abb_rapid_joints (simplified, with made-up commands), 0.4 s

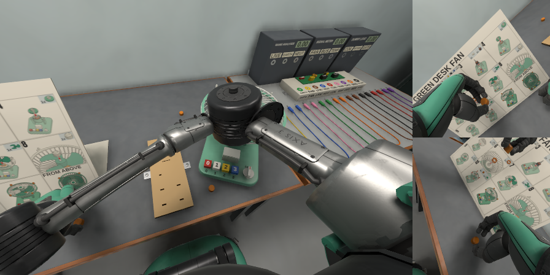R joints 89 -8 -99 104 41 -79 82, 305 235 33, 0 0 -100, 80 60 0, 27, tips 15 26 125, 24 67 125, 6 68 125, -10 40 66, -22 39 60. L joints 83 118 -63 134 94 -57 16, 377 390 190, 0 0 -100, -100 9 0, 10, tips 15 -34 125, 24 -60 125, 6 -57 125, -10 -42 59, -22 -40 54. Torso joints 203. Base. Camera 154 -26 445, 59 -23 -78, -30 -95 5
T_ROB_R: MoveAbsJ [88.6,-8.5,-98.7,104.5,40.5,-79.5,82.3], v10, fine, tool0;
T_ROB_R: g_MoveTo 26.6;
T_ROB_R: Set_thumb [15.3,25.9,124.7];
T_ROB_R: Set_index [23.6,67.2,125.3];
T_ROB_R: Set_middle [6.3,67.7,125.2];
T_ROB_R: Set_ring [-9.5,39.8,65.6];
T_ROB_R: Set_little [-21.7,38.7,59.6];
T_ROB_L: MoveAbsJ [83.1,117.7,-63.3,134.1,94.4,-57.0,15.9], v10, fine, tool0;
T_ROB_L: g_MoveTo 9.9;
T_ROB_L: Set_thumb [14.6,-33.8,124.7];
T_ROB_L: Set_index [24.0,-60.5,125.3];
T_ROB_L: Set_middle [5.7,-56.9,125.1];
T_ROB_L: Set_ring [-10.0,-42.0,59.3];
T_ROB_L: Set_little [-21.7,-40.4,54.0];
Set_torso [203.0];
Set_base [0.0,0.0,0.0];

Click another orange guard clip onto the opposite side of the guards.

T_ROB_R: MoveAbsJ [83.7,-7.4,-98.6,103.7,36.2,-79.8,80.2], v50, fine, tool0;
T_ROB_R: g_MoveTo 14.7;
T_ROB_R: Set_thumb [15.3,31.9,124.7];
T_ROB_R: Set_index [23.6,62.2,125.3];
T_ROB_R: Set_middle [6.3,62.7,125.1];
T_ROB_R: Set_little [-21.5,38.6,59.6];
T_ROB_L: MoveAbsJ [82.8,116.9,-62.8,134.1,93.8,-57.5,16.8], v20, fine, tool0;
T_ROB_L: g_MoveTo 0.0;
T_ROB_L: Set_thumb [14.6,-38.8,123.5];
T_ROB_L: Set_index [23.1,-58.6,124.9];
T_ROB_L: Set_middle [6.4,-53.8,123.8];
T_ROB_L: Set_ring [-10.1,-41.5,58.5];
T_ROB_L: Set_little [-21.4,-40.3,54.1];
Set_base [0.0,0.2,0.0];
